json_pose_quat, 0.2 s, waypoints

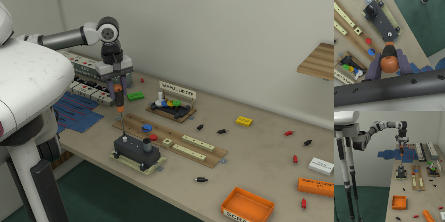R 629 31 258, -1 -1 -100, -85 53 0, 31. Camera -229 -677 892, 72 44 -55, 49 -87 -6
{"arm": {"position": [0.629, 0.031, 0.258], "rotation": [0.005, 0.487, -0.874, 0.002], "gripper": 0.031}}

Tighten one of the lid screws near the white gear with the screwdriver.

{"arm": {"position": [0.628, 0.032, 0.253], "gripper": 0.022}}
